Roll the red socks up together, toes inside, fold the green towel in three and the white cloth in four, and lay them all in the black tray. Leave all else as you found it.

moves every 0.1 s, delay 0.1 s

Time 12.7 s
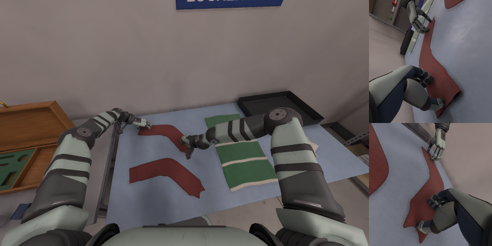C550 R508665341497600503440496580044t512510604i518567606m503567605r490567602e575570305 L441665373503598520400504493044t512490604i518433605m503434605r490433602e420586301 E500550

Ri500495500m500495500r500495500 Lt501495500i500505500m500505500r500505500
Rt501505500i500495500m500495500r500495500 Li500505500m500505500r500505500
Ri500494500m500495500r500495500 Lt501495500i500505500m500505500r500505500
Rt501505500i500494500m500495500r500495500 Lt501495500i500505500m500505500r500505500
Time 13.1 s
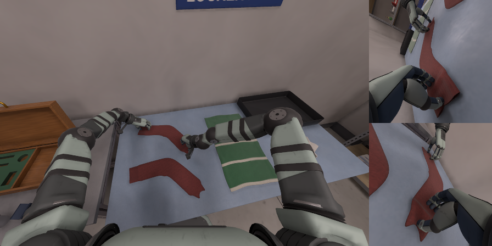C550 R508665341497600503440496580036t512513604i518562606m503561605r490561602e575570305 L441665373503598520400504493036t511487604i517438605m504440605r490439602e420586301 E500550

Ri500493500m500495500r500495500 L501502498i500506500m500505500r500505500
R501503499t500505500i500493500m500495500r500495500 Lt501495500i500506500m500505500r500505500
Rt500505500i500493499m500495499r500495500 Lt501495500i500506500m500505500r500505500
R501502499i500493499m500494500r500495500 Lt501495500i500506500m500505500r500505500
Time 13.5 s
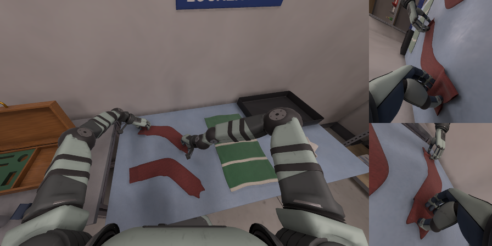C550 R508665341497600503440496580026t512517604i518554606m504555605r490555602e575570305 L441665373503598520400505493026t511483604i517443606m504446605r490445602e420586301 E500550

Rt500505500i500493499m500495500r500495500 Lt501495500i500507500m500505500r500505500
Rt500505500i500495500m500495500r500495500 Lt501495500i500507499m500505500r500505500
Rt500505500i500496500m500494500r500495500 Lt501495500i500508499m500505500r500505500
Rt501505500i500495500r500495500 Lt501495500i500508499m500506500r500505500
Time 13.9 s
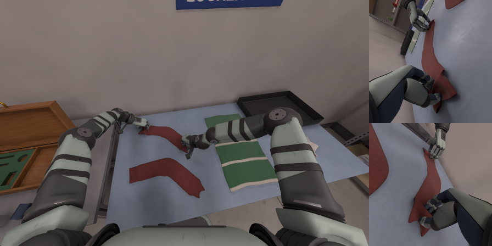C550 R508665341497600503440496580015t512521604i518548605m504550606r490549602e575570305 L441664373504598520400505493015t512478604i517449606m504452606r490451602e420586301 E500550

R501503499t501505500i500495500m500494500r500494500 Lt501495500m500506500r500505500
Rt501505500i500495500m500494500r500494500 Lt501495500i500506500m500506500r500505500
Rt500505500i500494499m500494499r500494500 Lt500495500i500506499m500506499r500505500
Rt500505500i500494498m500494499r500494500 Lt500495500m500506499r500506500
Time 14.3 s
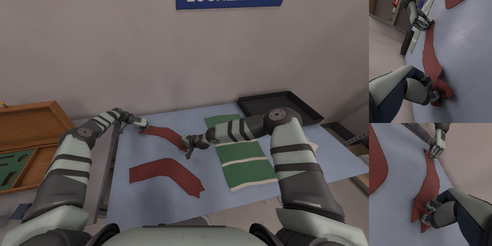C550 R508665341497600504440495580005t513526605i518543606m504544606r490542603e575570305 L441664373504598520400505493005t512473605i517454606m503458606r490457602e420586301 E500550

Rt500506500m500499499 Lt500494500i500501499r500505500
Rt500506500 Lt500494500
Rt500504500i500499500m500499500 Lt501492500
R502502499t501507497i499498499m500497499 Lt501493498i500505499
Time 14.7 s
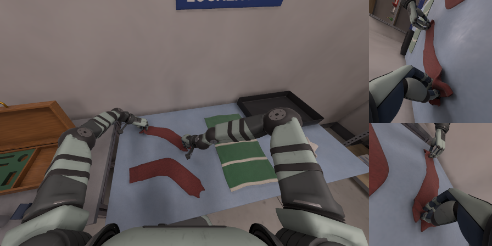C550 R508665341497600504440495580001t512529605i518541605m503544605r489539603e575570305 L441664373503598520400505493002t512471606i517454606m503459607r490461603e420586301 E500550

Rt501513495i499494497m500494498 Lt502488496i500509498m501506497
Rt502517494i499491497m500493498 L500502498t502482493i499513496m501508496
R502503499 L500502498
Rt502515495m501495498
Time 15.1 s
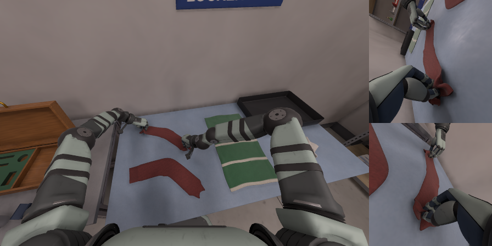C550 R508665341497600504440495580000t513531604i519541605m503541605r490538603e575570304 L441664373503598520400505493000t512470605i517456606m504459607r490461603e420586301 E500550

hold
Rt502516494i497491496m501494497
hold
hold
R501501498i500490496 L500500498
